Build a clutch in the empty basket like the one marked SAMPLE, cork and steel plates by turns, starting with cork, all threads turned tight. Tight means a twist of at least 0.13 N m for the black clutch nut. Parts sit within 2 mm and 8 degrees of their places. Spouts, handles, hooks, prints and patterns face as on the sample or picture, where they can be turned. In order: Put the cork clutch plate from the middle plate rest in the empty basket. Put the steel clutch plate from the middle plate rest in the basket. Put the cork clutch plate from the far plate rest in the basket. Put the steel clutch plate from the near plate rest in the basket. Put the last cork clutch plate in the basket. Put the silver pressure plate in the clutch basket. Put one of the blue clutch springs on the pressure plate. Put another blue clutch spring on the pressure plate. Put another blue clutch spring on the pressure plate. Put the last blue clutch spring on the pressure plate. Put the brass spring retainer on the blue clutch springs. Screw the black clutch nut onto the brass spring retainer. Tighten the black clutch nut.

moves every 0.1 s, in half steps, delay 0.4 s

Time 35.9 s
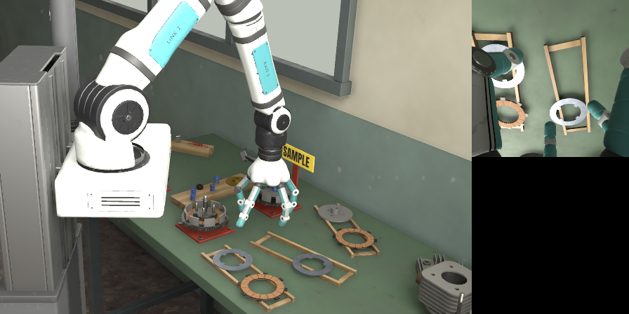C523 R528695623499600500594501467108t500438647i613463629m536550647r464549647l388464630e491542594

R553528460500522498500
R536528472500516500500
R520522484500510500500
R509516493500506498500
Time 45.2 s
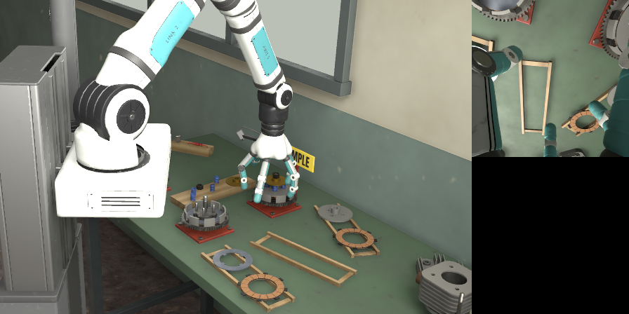C523 R531687645500600500600500501113t500436647i613463629m537552647r462552646l387463629e486543602

R599512484500488498500
R597520486500490498500
R595528486500490498500
R586538487500490498500
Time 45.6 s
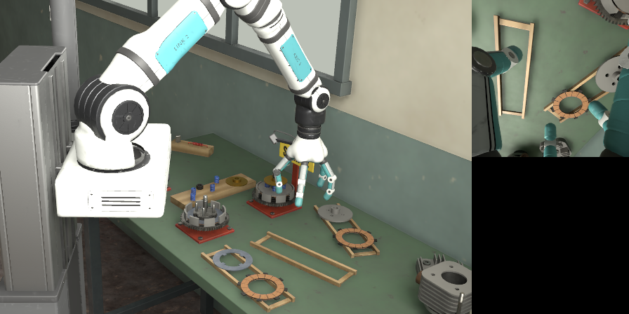C523 R554687643499600500599501511113t500436647i613463629m537552647r462552646l387463629e497550600

R576546489500490498500
R558548491500492498500
R535546492500494498500
R519538494
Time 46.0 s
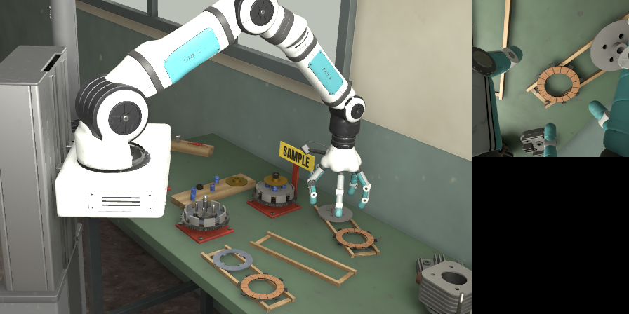C523 R576693640500600500598501519113t500436647i613463629m537552647r462552646l387463629e508562599

R506526497502498498500
R500512498
R498502500
hold
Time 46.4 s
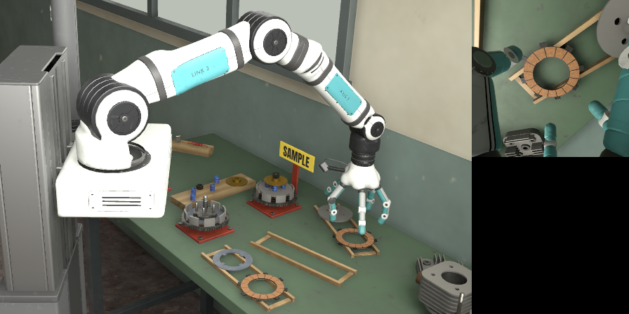C523 R587704638500600499597501525113t500436647i613463629m537552647r462552646l387463629e516578598

hold
hold
R498508498
R496520498
